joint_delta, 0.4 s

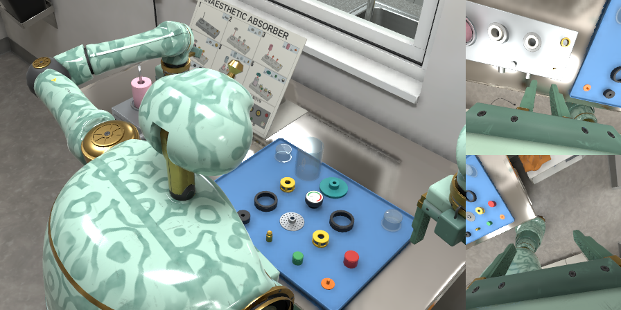R joints 141 61 -96 118 -109 141 -170, 331 -279 361, 0 0 -100, -5 -100 0, 110. L joints 104 96 -90 115 133 -120 69, 335 490 164, 0 1 -100, 16 -99 -1, 25. Torso joints 356. Base. Camera -208 -497 993, 44 61 -66, 81 -58 0

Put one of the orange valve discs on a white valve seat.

L438446478641415616631500 B500500500
